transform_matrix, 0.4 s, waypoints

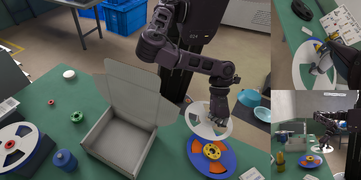R 497 -6 94, -2 -3 -100, 100 3 -2, 21, tips 14 16 91, 14 62 92, 5 37 56, -8 35 49, -18 34 45. Base. Camera 801 -317 617, -67 0 -74, 1 100 -1
matrix: -0.033 0.999 -0.024 0.497 0.999 0.032 -0.028 -0.006 -0.027 -0.025 -0.999 0.094; gripper: 0.021; thumb: 0.014 0.016 0.091; index: 0.014 0.062 0.092; middle: 0.005 0.037 0.056; ring: -0.008 0.035 0.049; little: -0.018 0.034 0.045
base: 0.000 0.000 0.000

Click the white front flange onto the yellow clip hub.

matrix: 0.232 0.972 -0.027 0.566 0.972 -0.233 -0.040 -0.004 -0.045 -0.017 -0.999 0.081; gripper: 0.006; thumb: 0.014 0.021 0.090; index: 0.015 0.057 0.090; middle: 0.005 0.037 0.055; ring: -0.008 0.035 0.050
